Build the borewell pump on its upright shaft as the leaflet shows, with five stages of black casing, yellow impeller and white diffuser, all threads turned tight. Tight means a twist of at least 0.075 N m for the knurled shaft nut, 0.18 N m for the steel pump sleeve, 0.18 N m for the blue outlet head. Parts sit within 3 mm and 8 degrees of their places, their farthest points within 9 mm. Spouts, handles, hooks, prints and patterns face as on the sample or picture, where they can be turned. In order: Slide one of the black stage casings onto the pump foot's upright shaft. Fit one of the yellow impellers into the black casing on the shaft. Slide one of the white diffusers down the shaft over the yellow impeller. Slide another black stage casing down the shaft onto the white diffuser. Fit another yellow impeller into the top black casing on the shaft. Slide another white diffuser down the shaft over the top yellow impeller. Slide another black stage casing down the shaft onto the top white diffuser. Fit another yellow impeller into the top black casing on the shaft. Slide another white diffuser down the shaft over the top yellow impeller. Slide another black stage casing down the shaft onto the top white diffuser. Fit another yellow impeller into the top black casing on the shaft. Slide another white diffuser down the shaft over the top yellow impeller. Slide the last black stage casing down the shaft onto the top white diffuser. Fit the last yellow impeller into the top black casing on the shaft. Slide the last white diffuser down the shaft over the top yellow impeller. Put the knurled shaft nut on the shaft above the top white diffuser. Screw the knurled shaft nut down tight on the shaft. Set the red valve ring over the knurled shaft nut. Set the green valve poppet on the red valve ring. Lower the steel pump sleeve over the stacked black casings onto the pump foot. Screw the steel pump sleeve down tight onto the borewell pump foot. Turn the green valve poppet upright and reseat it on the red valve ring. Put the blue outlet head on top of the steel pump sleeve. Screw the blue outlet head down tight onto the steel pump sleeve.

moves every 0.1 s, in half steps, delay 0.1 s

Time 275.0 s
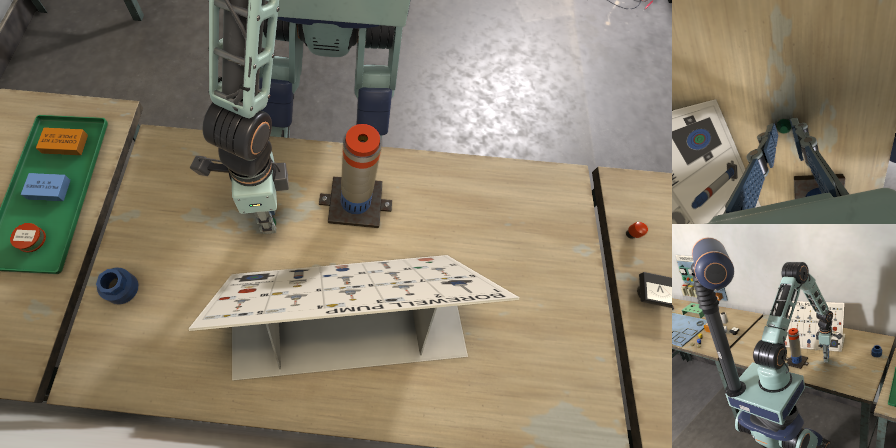C566 R473688338500600500489500599025e490541378

hold
hold
R500500500500500500497
hold
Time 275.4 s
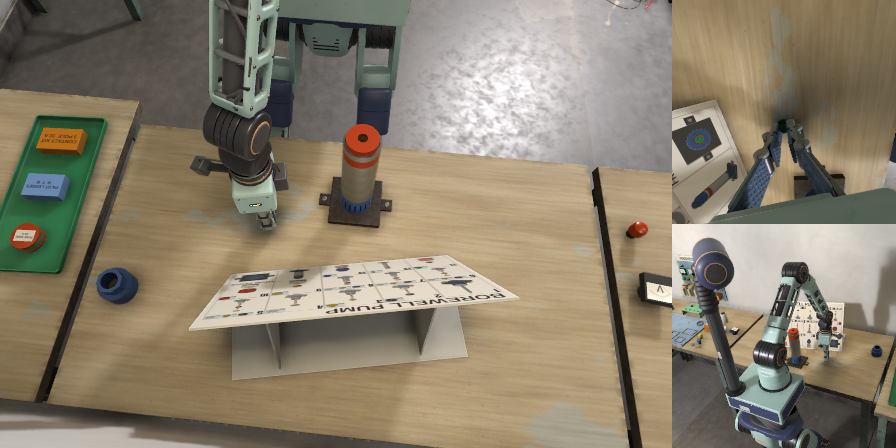C566 R473688338500600500489500599011e490541378

hold
hold
R502478501500494500500
R506454502500488500500
R519430505500482500500
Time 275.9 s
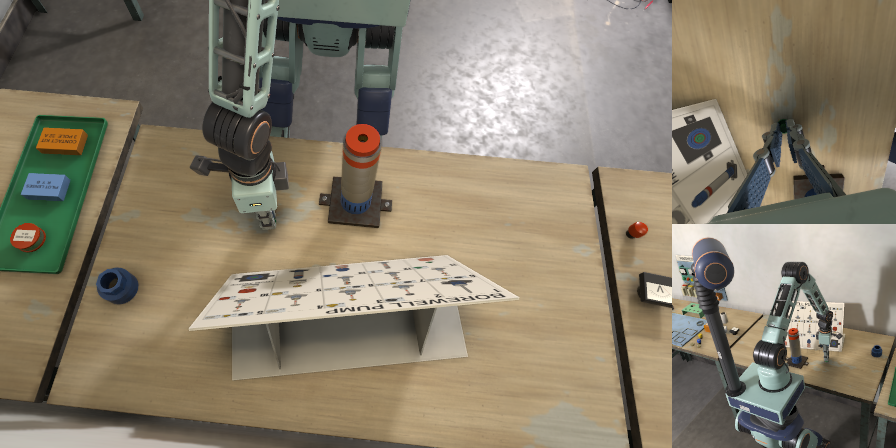C566 R473685338500600500486500599011e491538381

R529416509500478500500
R538408511500478500500
R544408510500478500500
R547410513502478501500
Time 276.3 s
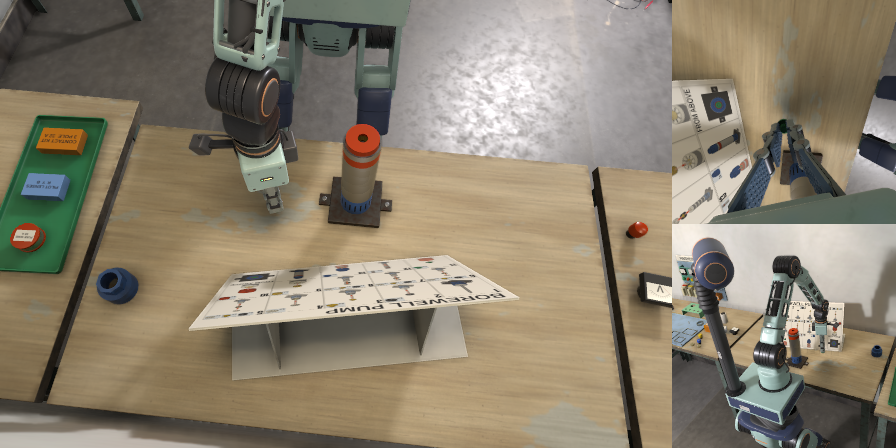C566 R480666340500600499471501596011e496526395

R547410513503478500500
R544412513501478498500
R545412511501478498500
R547410513503476500500
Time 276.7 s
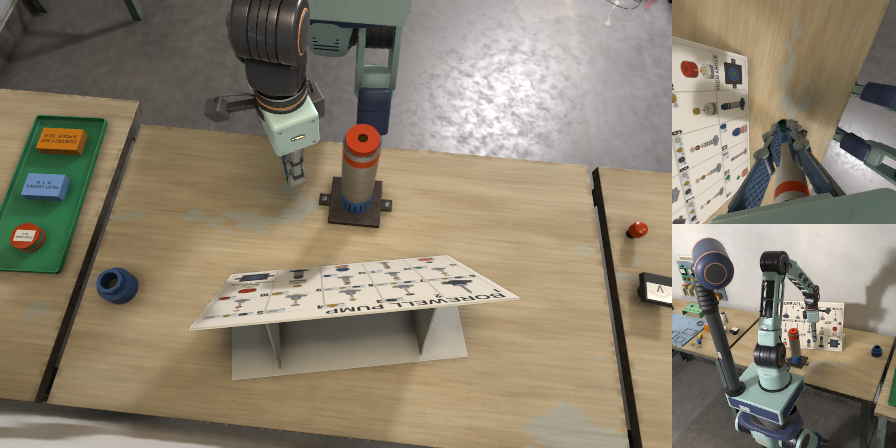C566 R490647342500600499455501590011e500517410

R547412513502478501500
R551418514501478498500
R558426514501478498500
R565460515501478498500
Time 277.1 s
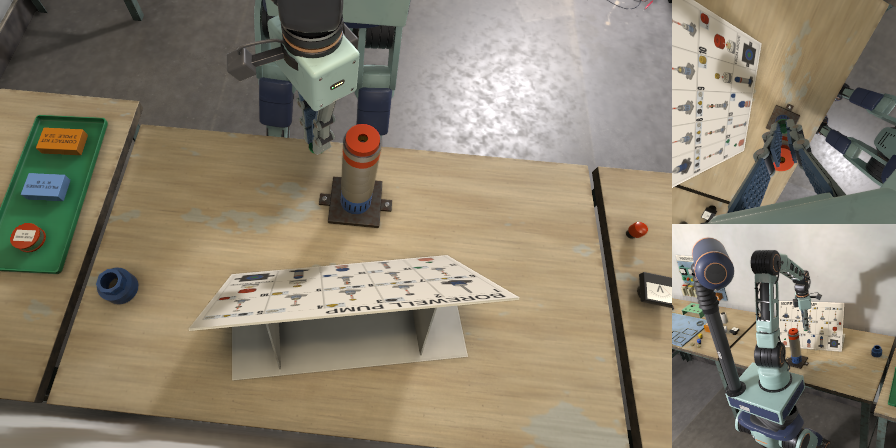C566 R501628345500600500441500581011e501513423

R565494515500478500500
R552522512500480500500
R536532509501486498500
R519524505501492498500
